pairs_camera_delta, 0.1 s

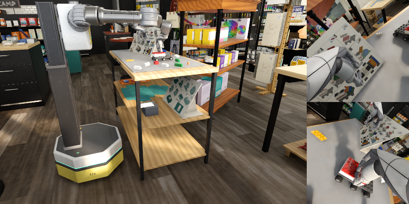R 53 -415 1626, 2 92 38, -32 -36 88, 0, tips 18 42 121, 20 59 122, 7 46 80, -11 44 71. L -103 -579 1870, 2 92 38, -95 14 -29, 5, tips 17 -35 122, 18 -66 124, 7 -47 80, -11 -43 71. Base. Camera 1167, -2 -92 -38

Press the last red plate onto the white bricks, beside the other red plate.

R: position x=+0 y=+16 z=+6 rotation rx=-0.3 ry=-0.2 rz=+0.3 thumb thumb_x=+0 thumb_y=+6 thumb_z=-1 index index_x=+0 index_y=-4 index_z=-1 middle middle_x=+0 middle_y=+0 middle_z=-4 ring ring_x=+0 ring_y=+0 ring_z=-3 | L: position x=+1 y=+1 z=+1 rotation rx=-0.1 ry=+0.0 rz=+0.1 grip=-1 thumb thumb_x=+0 thumb_y=+1 thumb_z=+0 index index_x=+0 index_y=+1 index_z=+0 middle middle_x=-1 middle_y=+0 middle_z=+0 ring ring_x=+0 ring_y=+0 ring_z=+0 | base forward=+0 left=+0 turn_left=+0.0
